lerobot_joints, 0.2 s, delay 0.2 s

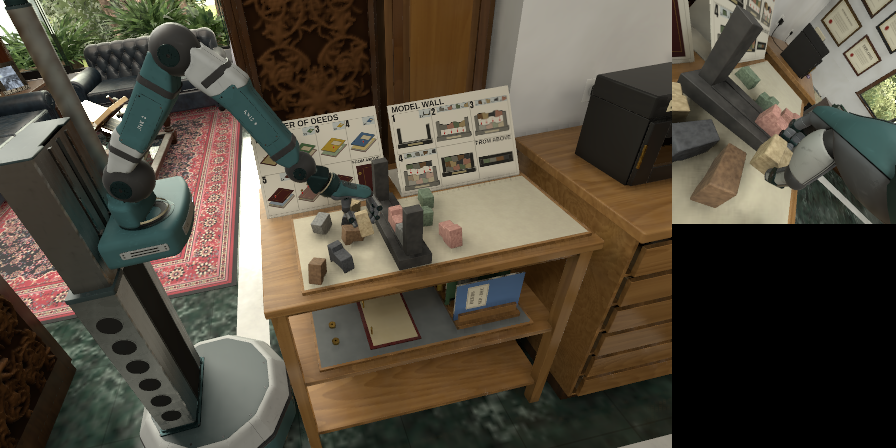R joints 10 31 119 -18 -7, 613 -91 105, 16 -10 -98, 98 -8 16, 31, tips 14 20 125, 24 66 125, 7 66 126. Torso joints 650. Base. Camera 411 -934 733, 12 80 -59, 97 -22 -11
{"j1.pos": 10.4, "j2.pos": 31.4, "j3.pos": 119.4, "j4.pos": -17.5, "j5.pos": -6.9, "grip.pos": 33, "thumb_x.pos": 13.7, "thumb_y.pos": 19.8, "thumb_z.pos": 124.7, "index_x.pos": 24.1, "index_y.pos": 66.4, "index_z.pos": 125.5, "middle_x.pos": 6.6, "middle_y.pos": 66.0, "middle_z.pos": 125.6, "t1.pos": 649.9, "forward.pos": 0.0, "left.pos": 0.0, "turn_left.pos": 0.0}

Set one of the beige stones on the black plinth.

{"j1.pos": 1.4, "j2.pos": 33.8, "j3.pos": 113.4, "j4.pos": -15.0, "j5.pos": -0.8, "grip.pos": 17, "thumb_x.pos": 14.6, "thumb_y.pos": 32.1, "thumb_z.pos": 122.6, "index_x.pos": 24.1, "index_y.pos": 62.5, "index_z.pos": 124.5, "middle_x.pos": 6.2, "middle_y.pos": 59.1, "middle_z.pos": 123.5, "t1.pos": 650.0, "forward.pos": 0.1, "left.pos": 0.0, "turn_left.pos": 0.0}
